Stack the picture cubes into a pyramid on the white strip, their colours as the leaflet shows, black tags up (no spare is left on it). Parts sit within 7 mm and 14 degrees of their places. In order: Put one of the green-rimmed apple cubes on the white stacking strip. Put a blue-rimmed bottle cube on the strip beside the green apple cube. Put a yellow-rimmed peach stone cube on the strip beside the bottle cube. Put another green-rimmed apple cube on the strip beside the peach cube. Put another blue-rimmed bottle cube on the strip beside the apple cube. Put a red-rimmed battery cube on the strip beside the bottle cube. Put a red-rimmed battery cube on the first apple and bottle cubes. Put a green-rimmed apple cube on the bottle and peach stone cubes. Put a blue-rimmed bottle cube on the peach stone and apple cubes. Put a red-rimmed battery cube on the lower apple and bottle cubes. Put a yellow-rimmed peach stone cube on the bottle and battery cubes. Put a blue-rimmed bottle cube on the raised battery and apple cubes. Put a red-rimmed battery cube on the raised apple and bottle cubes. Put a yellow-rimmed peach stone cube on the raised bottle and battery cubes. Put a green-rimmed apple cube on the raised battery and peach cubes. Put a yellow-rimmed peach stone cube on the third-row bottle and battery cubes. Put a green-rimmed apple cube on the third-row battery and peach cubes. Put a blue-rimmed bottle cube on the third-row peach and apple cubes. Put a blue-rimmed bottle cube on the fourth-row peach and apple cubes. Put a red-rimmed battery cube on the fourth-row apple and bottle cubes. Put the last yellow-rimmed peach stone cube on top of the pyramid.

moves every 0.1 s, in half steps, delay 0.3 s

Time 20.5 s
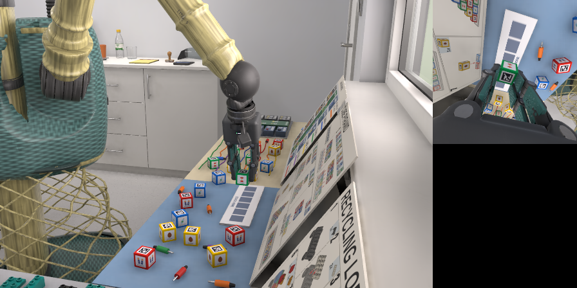C516 R517587490507596526404500528029e436442503

R497514492e521506511
Re506502504
R498498502
hold
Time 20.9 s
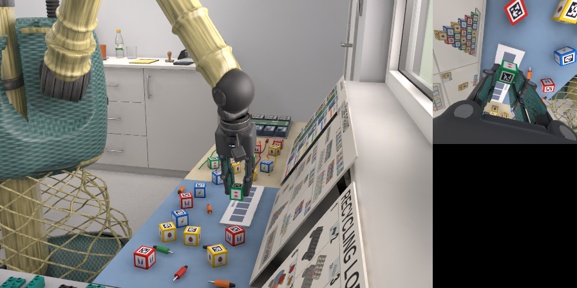C516 R513590477507597525404500526029e443443506

R500500502
hold
R500516506500498500500e519506507
R501540512e545516515
R503554510e553522516
